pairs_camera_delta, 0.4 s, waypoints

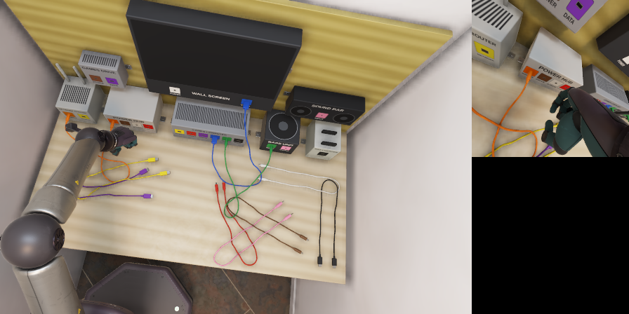R -402 -32 1104, -13 51 85, 41 -76 51, 7, tips 17 32 106, 18 63 108, 7 43 74, -10 40 66, -22 39 59. Base. Camera 1158, 11 -31 -94

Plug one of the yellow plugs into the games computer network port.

position x=+83 y=+16 z=+13 rotation rx=+7.9 ry=+3.7 rz=-28.7 grip=+1 thumb thumb_x=+0 thumb_y=+0 thumb_z=-1 index index_x=+0 index_y=+0 index_z=+0 middle middle_x=+0 middle_y=+0 middle_z=+0 ring ring_x=+0 ring_y=+1 ring_z=-1 little little_x=+0 little_y=+0 little_z=+0 | base forward=+0 left=+0 turn_left=+0.0
